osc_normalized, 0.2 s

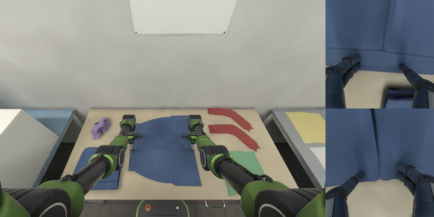R 527 -210 798, 1 0 -100, 100 0 1, 72, tips 0 -44 146, 12 46 147, -12 45 147. L 526 220 798, 1 0 -100, -100 0 -1, 86, tips 0 52 145, 12 -51 147, -12 -51 146. Base. Head 0 52. Camera 109 0 1761, 62 0 -78, 0 -100 0

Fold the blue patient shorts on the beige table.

[0.002, 0.000, 0.003, 0.000, 0.000, 0.000, -0.29, 0.000, -0.054, 0.002, 0.000, 0.052, 0.004, 0.000, 0.050, 0.004, 0.000, 0.000, 0.000, 0.000, 0.000, 0.000, 0.04, 0.000, -0.135, -0.001, 0.000, 0.104, 0.001, 0.000, 0.098, 0.000, 0.000, 0.000, 0.000, 0.000, 0.000]
